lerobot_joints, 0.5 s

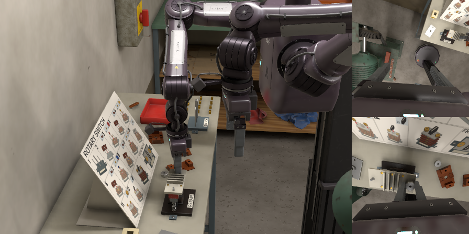R joints 95 8 -124 99 -56 0 -4, 402 -10 106, 0 1 -100, 6 -100 -1, 23. L joints 28 139 -9 132 -76 48 121, 286 387 446, 0 0 -100, 0 -100 0, 110. Torso joints 880. Base. Camera 468 1434 1068, -4 -88 -47, -100 5 -2
{"right_j1.pos": 95.5, "right_j2.pos": 8.2, "right_j3.pos": -123.7, "right_j4.pos": 98.6, "right_j5.pos": -56.2, "right_j6.pos": 0.3, "right_j7.pos": -4.5, "right_grip.pos": 21, "left_j1.pos": 28.3, "left_j2.pos": 138.8, "left_j3.pos": -9.2, "left_j4.pos": 131.7, "left_j5.pos": -76.0, "left_j6.pos": 48.1, "left_j7.pos": 121.2, "left_grip.pos": 100, "t1.pos": 880.1, "forward.pos": 0.0, "left.pos": 0.0, "turn_left.pos": 0.0}

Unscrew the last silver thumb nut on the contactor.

{"right_j1.pos": 95.4, "right_j2.pos": 8.1, "right_j3.pos": -123.7, "right_j4.pos": 98.1, "right_j5.pos": -56.2, "right_j6.pos": 0.7, "right_j7.pos": -4.9, "right_grip.pos": 0, "left_j1.pos": 28.1, "left_j2.pos": 138.8, "left_j3.pos": -9.2, "left_j4.pos": 131.6, "left_j5.pos": -75.9, "left_j6.pos": 48.0, "left_j7.pos": 121.2, "left_grip.pos": 100, "t1.pos": 880.2, "forward.pos": 0.1, "left.pos": -0.1, "turn_left.pos": 0.0}
